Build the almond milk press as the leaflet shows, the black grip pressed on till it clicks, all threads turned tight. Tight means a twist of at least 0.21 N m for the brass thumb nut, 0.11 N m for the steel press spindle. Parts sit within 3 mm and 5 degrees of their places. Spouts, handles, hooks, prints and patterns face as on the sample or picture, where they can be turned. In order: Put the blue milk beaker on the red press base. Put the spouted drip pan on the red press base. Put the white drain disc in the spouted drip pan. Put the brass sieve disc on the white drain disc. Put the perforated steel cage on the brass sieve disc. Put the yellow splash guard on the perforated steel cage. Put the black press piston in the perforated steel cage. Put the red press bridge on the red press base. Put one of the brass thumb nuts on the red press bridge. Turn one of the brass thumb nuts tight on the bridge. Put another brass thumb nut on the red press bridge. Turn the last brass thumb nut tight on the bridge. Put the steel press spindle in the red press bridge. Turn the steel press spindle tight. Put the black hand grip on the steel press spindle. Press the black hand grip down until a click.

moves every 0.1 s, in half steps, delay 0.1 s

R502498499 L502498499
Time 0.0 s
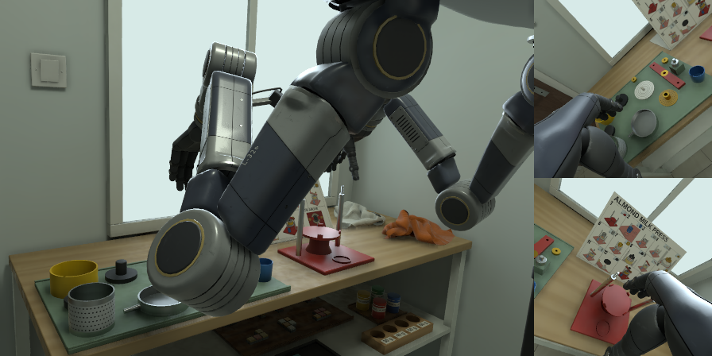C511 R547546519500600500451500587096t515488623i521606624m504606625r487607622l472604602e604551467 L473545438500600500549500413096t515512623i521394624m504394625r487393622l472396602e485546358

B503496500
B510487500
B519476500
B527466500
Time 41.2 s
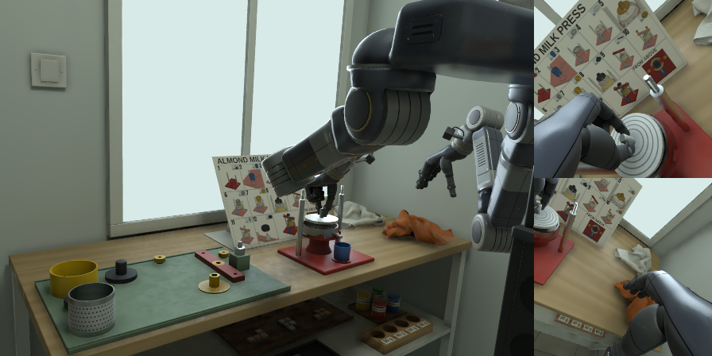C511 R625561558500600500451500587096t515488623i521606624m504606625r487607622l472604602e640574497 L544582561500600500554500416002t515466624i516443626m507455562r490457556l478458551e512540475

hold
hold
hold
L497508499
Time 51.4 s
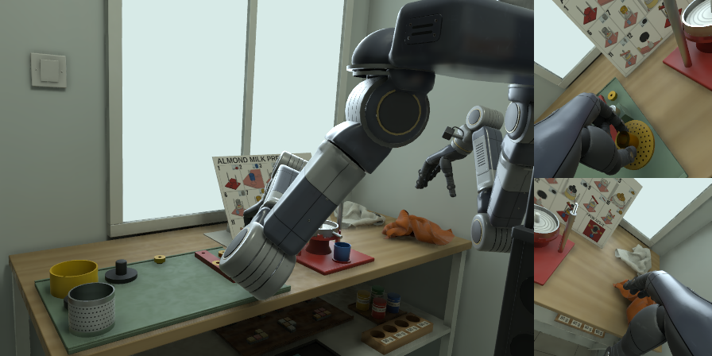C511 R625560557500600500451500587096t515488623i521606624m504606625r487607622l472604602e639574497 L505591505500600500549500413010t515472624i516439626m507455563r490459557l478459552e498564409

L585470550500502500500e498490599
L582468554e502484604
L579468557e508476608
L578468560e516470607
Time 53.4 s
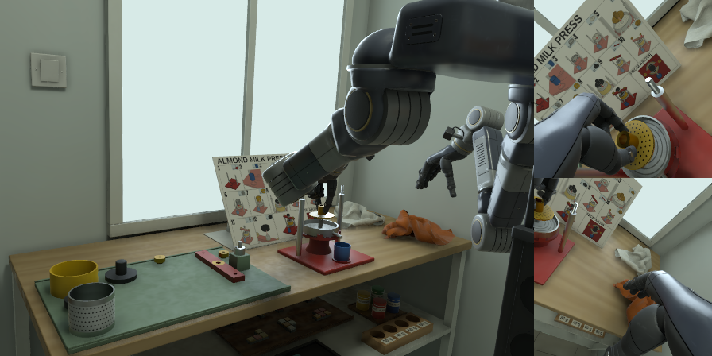C511 R625561557500600500451500587096t515488623i521606624m504606625r487607622l472604602e639574497 L544579561500600500547500412010t516472624i515439626m507455563r490458556l478458551e513544473

hold
L497498497
hold
hold
hold
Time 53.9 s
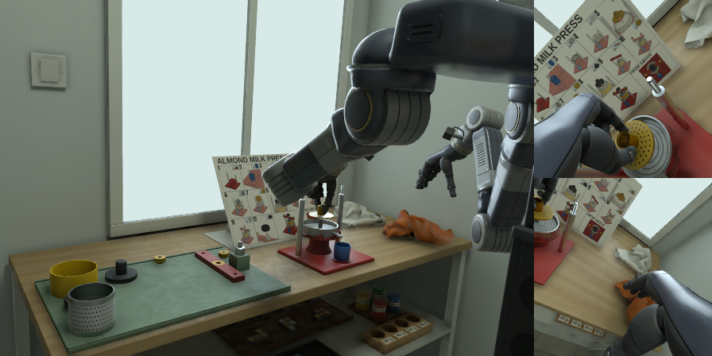C511 R625561558500600500451500587096t515488623i521606624m504606625r487607622l472604602e640574497 L543580561500600500547500412010t516472624i515439626m507455563r490458556l478458551e513544473

L498506496501500502500
L498514496
L498516496501500502500
L498512496
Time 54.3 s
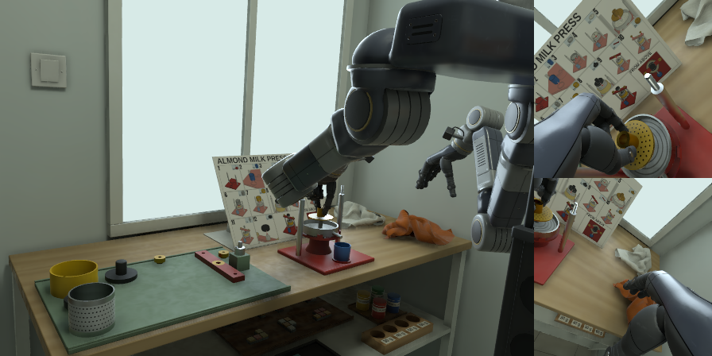C511 R625561558500600500451500587096t515488623i521606624m504606625r487607622l472604602e640574497 L543582561499600500547501412010t516472624i515439626m507455563r490458556l478458551e513545472

L499506498
hold
hold
hold
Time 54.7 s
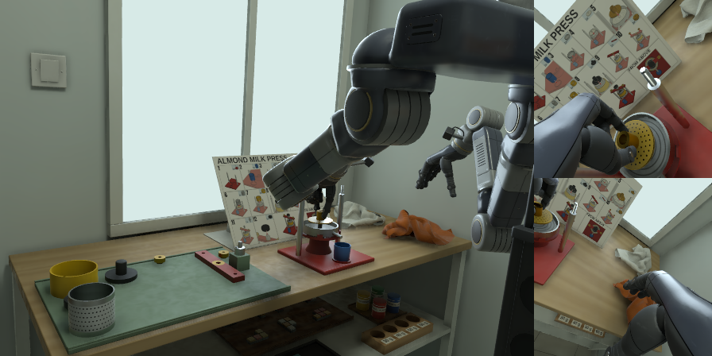C511 R625561558500600500451500587096t515488623i521606624m504606625r487607622l472604602e640574497 L543583561498600500547501412010t516472624i515439626m507455563r490458556l478458551e513545472

L501512497
L501524497
L501526497
L501520497
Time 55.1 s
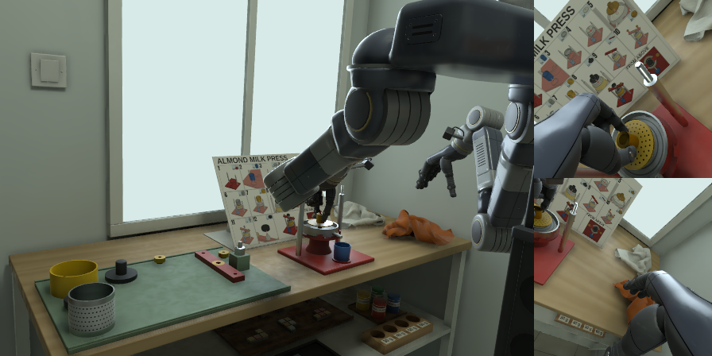C511 R625561558500600500451500587096t515488623i521606624m504606625r487607622l472604602e640574497 L543587561498600500547501412010t516472624i515439626m507455563r490458556l478458551e514547471

L500512496
hold
hold
L499500498t500489497i502511496r500499500
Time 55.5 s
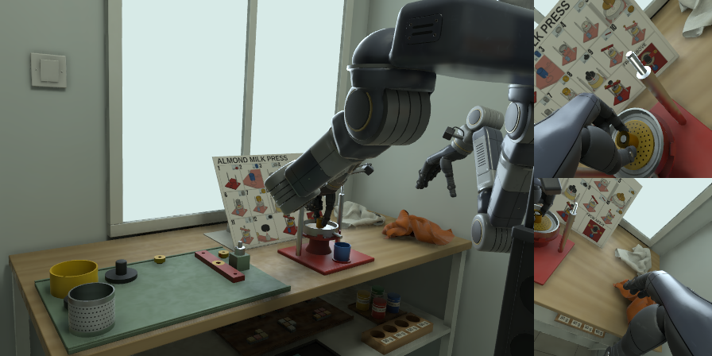C511 R625561557500600500451500587096t515488623i521606624m504606625r487607622l472604602e639574497 L543589561498600500547501412011t516472624i516439626m507455563r490457556l478458551e514548470

Lt500496499i501504499
Lt500501500i500499500r500501500
Lt500502500i499498500r500501500
Lt500503500i499497500
Lt500504500i499496500
Lt500509500i500489500m500502503r500500503l500501501
Lt500505500m500501504r500501504l501502505
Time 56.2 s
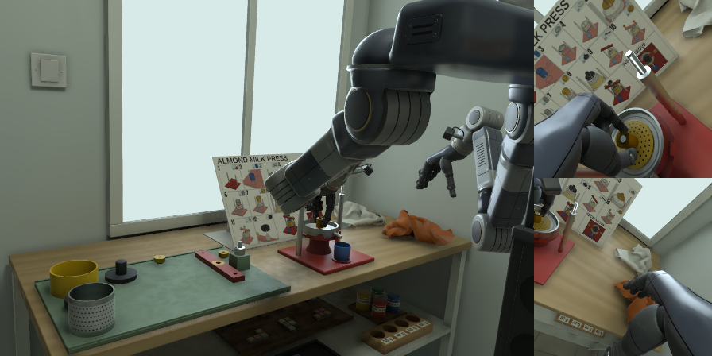C511 R625561558500600500451500587096t515488623i521606624m504606625r487607622l472604602e639574497 L543590561498600500547501412017t515476624i515434626m507455563r490458556l478458551e514548471

Lt500502500i500494500m499501507r500501507l500501504
Lm499500506l500501503
Lm500500506r500500504l500500502
Lm500500502
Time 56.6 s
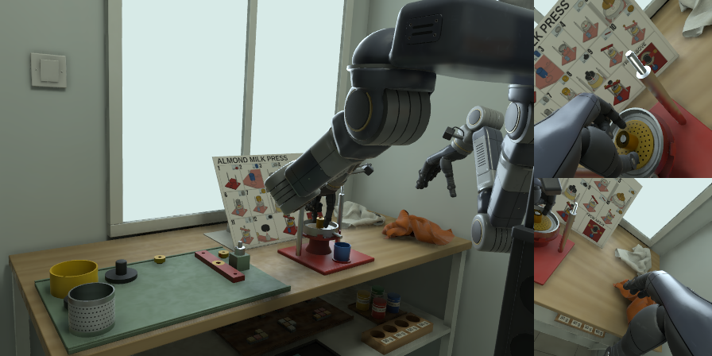C511 R625561557500600500451500587096t515488623i521606624m504606625r487607622l472604602e640574497 L543590561498600500547501412024t515480624i515426626m506457571r490459563l478460556e514548471

Lm500500502r500500502l500500502
L499496498
Ll500500502
Ll501501502
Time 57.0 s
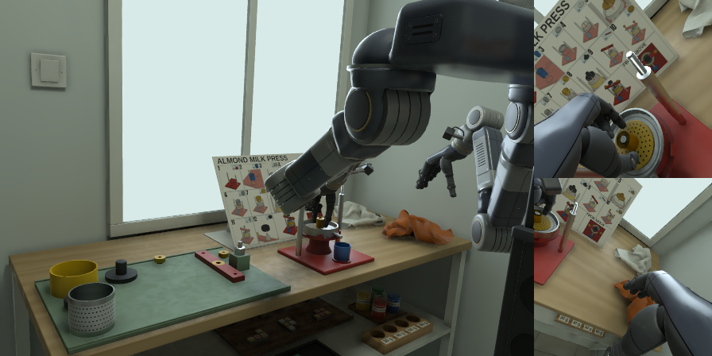C511 R625561557500600500451500587096t515488623i521606624m504606625r487607622l472604602e640574497 L543589561498600500547501412024t515480624i515426626m506457573r490459566l478460559e514548471

L499496498l501500501
L498490496
L500482496
L501476497
L499476498
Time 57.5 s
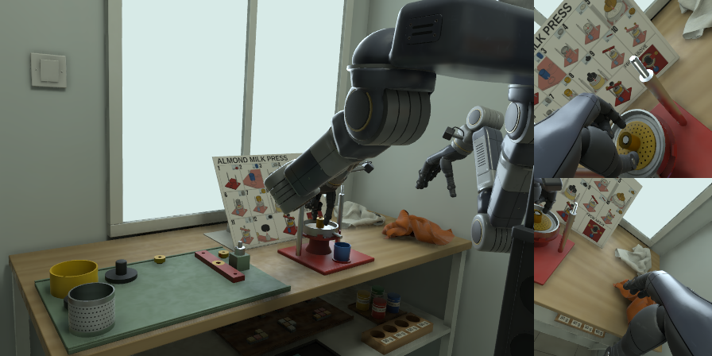C511 R625561557500600500451500587096t515488623i521606624m504606625r487607622l472604602e640574497 L543587561498600500547501412024t515480624i515426626m506457574r490459566l479461559e514547471

L499484498
hold
hold
hold
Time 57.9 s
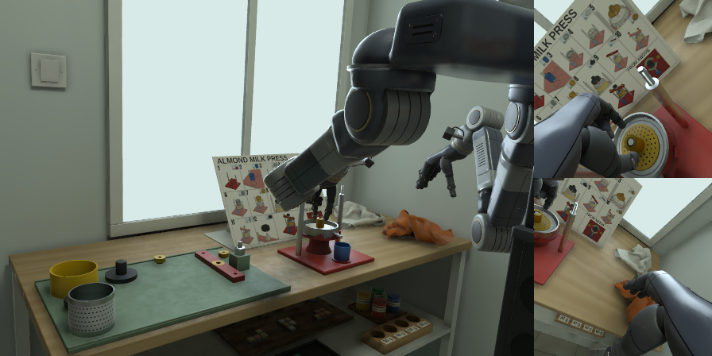C511 R625561557500600500451500587096t515488623i521606624m504606625r487607622l472604602e640574497 L543584561498600500547501412024t515480624i515426626m506457574r490459566l479461559e514546472

Lt500501500i500497499m500499501
Lt499514501i500482498m499498509r499501505l500501502
Lt499534497i501463492m498474534r498491529l500500517
Lt500547487i505457487m498435539r495457547l497481540
Lt498540482i506466485m499421521r498425536l492439538
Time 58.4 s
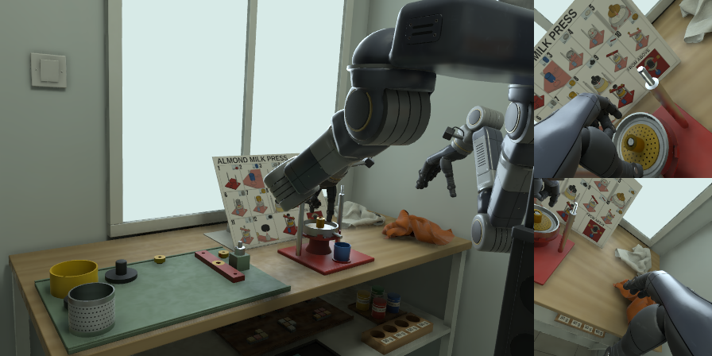C511 R625561557500600500451500587096t515488623i521606624m504606625r487607622l472604602e640574497 L543584561498600500547501412087t515513622i516391619m504431610r488449598l479460581e514546472

Lt500524484i505479488m500444500r500426510l490420508
Lm500474493l492439486
Lm500490496r501482492l499473483
Lr500490494l501492492
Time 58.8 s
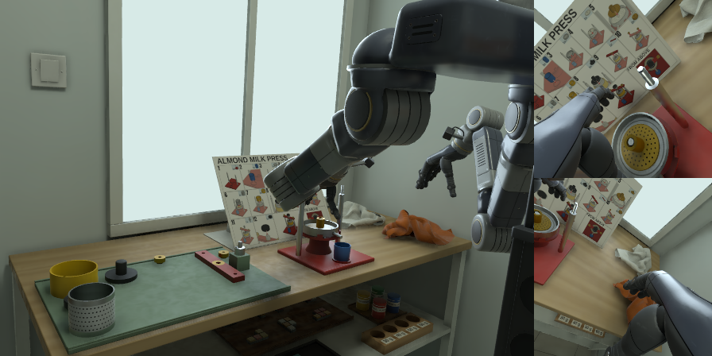C511 R625561557500600500451500587096t515488623i521606624m504606625r487607622l472604602e640574497 L543584561498600500547501412096t515536606i521370607m504372610r488376608l468379589e514546472

L493494490t501493507i500509508m500507507r499506506l503509508e488496499
L482486479t500488510i500513510m500512510r500510509l502511510
L465478465t500488509i500514510m500513510r500512509l501512510
L451476452t500491506i500513509m500513509r500512508l500508506
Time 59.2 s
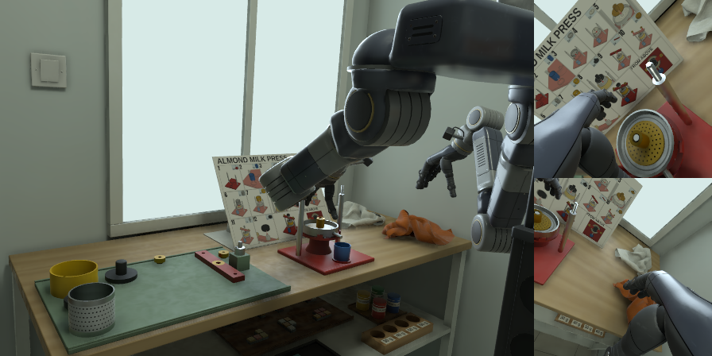C511 R625561558500600500451500587096t515488623i521606624m504606625r487607622l472604602e640574497 L540582557498600500547501412096t515526615i521382617m504381618r488382615l472392600e509547469

R498498496 L438478438t500494503i500511507m500513507r500512507
L429486426t500496502i500507504m500507503r500505503e449522433
L423492423t500496502i500506503m500505502r500505502e451522423
L422496421t500494504e460526417
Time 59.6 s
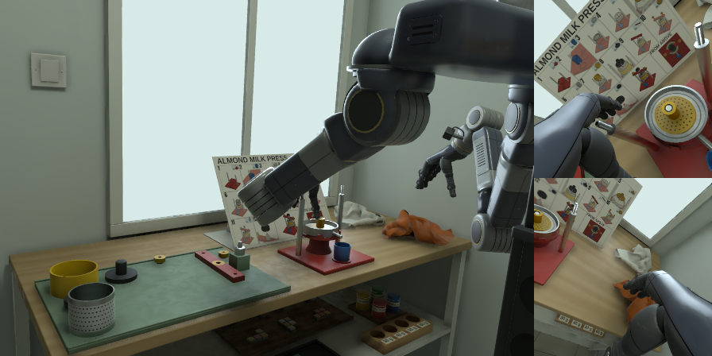C511 R625561557500600500451500587096t515488623i521606624m504606625r487607622l472604602e639574497 L524578542498600501547502412096t515519619i521392623m504393625r488392621l472396602e499552454

L422502421i500501500m499500500r500502501e469528413
L422504421t500496500i500503501m500502500e477526412
L422504421t500499501i500499500m500501500e485524411
L423506423497498499500t500497501i500499500m501500500e493522409
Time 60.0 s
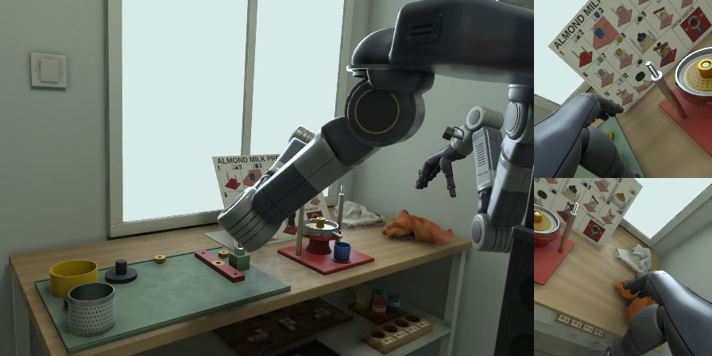C511 R625561557500600500451500587096t515488623i521606624m504606625r487607622l472604602e639574497 L507579525498600501547502412096t515514622i521398625m504395625r488394622l472396602e493558433

L423506423t500492503i500502500m500501500e498518411
L422506421t500486504i500506502m500503501e505516413
L422506421500500500500t500501500i500497499m499500500e513514414
L422504421t500505499m500499500e516510421
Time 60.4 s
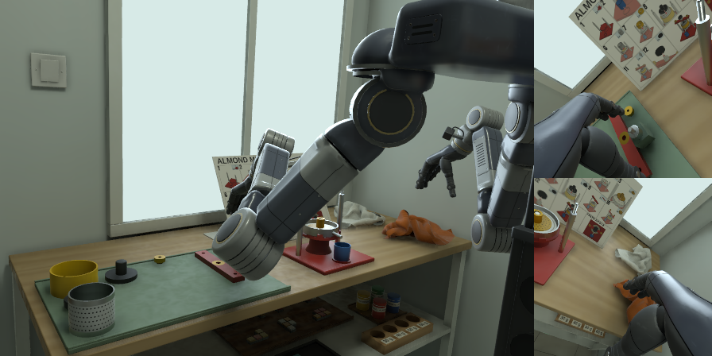C511 R625561557500600500451500587096t515488623i521606624m504606625r487607622l472604602e639574497 L490580508499600500547501412091t515505625i521401626m504396626r488394622l472396602e495562413

L423504423e519508428
L423506423500498500500e520504435
L422506421e519498439
L422506421
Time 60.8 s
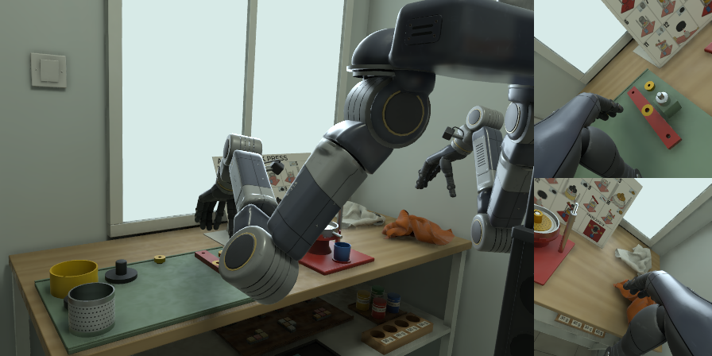C511 R625561557500600500451500587096t515488623i521606624m504606625r487607622l472604602e639574497 L472582490499600501548501412096t515511623i521396625m504395625r488394622l472396602e500564398

L422504421
L423504423
L423504423
L424506422e497480464
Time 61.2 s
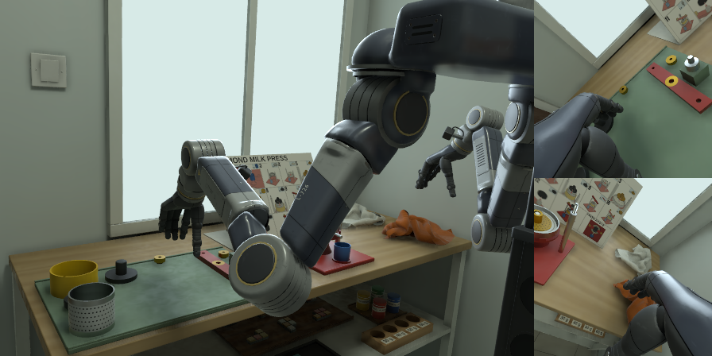C511 R625561557500600500451500587096t515488623i521606624m504606625r487607622l472604602e639574497 L455583473499600501548501412096t515511623i521396625m504395625r488394622l472396602e504562388

L423506423500498500500
L422504421
L424504422
L424504422
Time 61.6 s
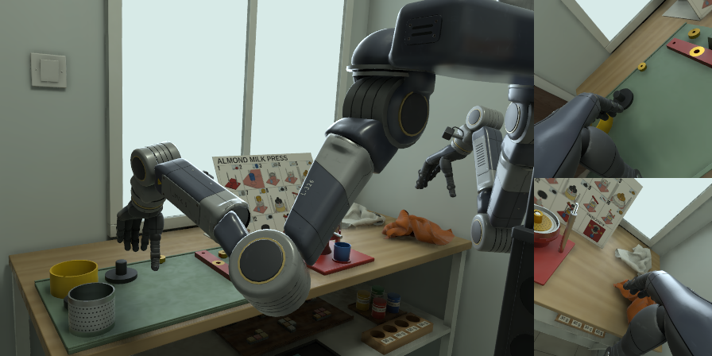C511 R624560557500600500451500587096t515488623i521606624m504606625r487607622l472604602e639574497 L438585456499600501549501413096t515511623i521396625m504395625r488394622l472396602e502558382

L429506426e480474485
L437512436e480474489
L452516449498498501500
L468518466
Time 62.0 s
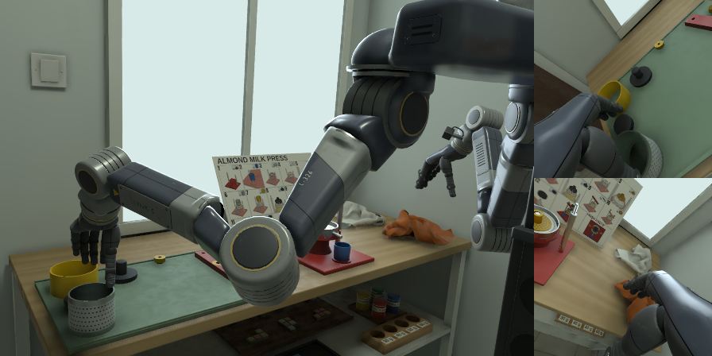C511 R624560557500600500451500587096t515488623i521606624m504606625r487607622l472604602e639574497 L424587442500600500549500413096t515511623i521396625m504395625r488394622l472396602e499553380

L482514479
L494506492500500500500
hold
hold
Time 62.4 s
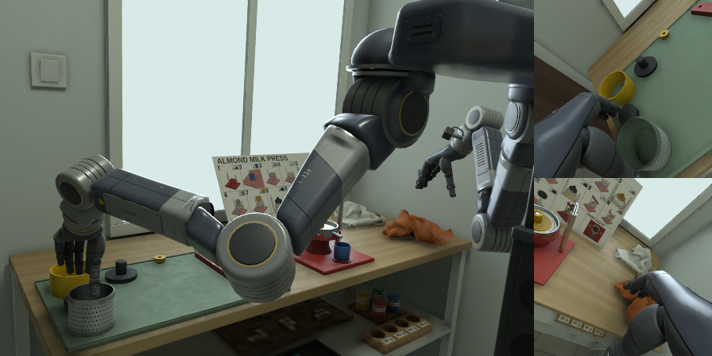C511 R624560557500600500451500587096t515488623i521606624m504606625r487607622l472604602e639574497 L421589439500600500549500413096t515511623i521396625m504395625r488394622l472396602e498553380

hold
hold
L504498500
L505498502
L504498500
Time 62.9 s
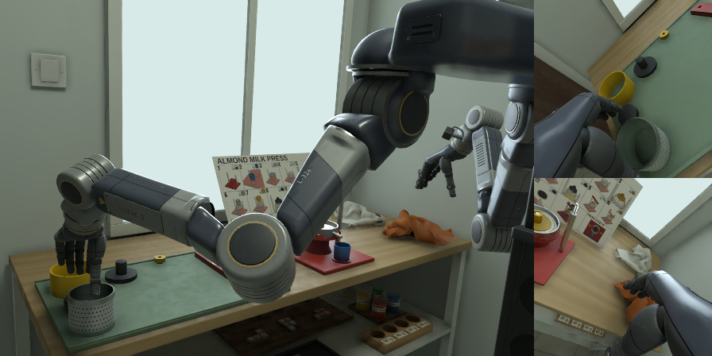C511 R624560557500600500451500587096t515488623i521606624m504606625r487607622l472604602e639574497 L421589439500600500549500413096t515511623i521396625m504395625r488394622l472396602e499553380

hold
hold
L504510498
L504522498
L502530499
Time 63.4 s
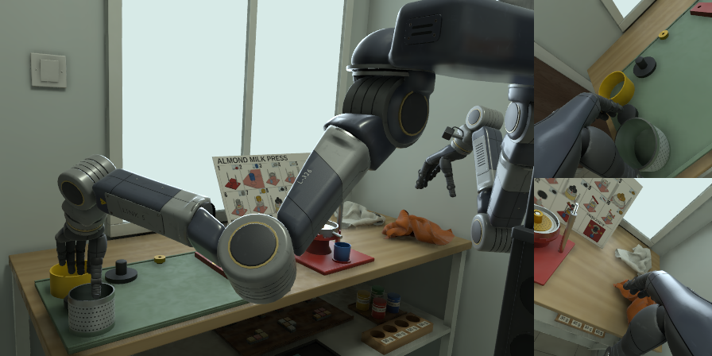C511 R624560557500600500451500587096t515488623i521606624m504606625r487607622l472604602e639574497 L422591439500600500549500413096t515511623i521396625m504395625r488394622l472396602e499554381

L502530499
L502524499
L502514499
L502506499
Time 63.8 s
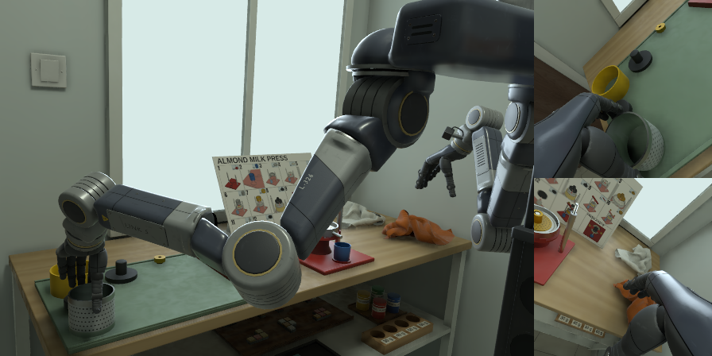C511 R624560557500600500451500587096t515488623i521606624m504606625r487607622l472604602e639574497 L422597439500600500549500413096t515511623i521396625m504395625r488394622l472396602e500556382

hold
hold
hold
Lt500497501i500504501m500505500r500505500l500503502
hold
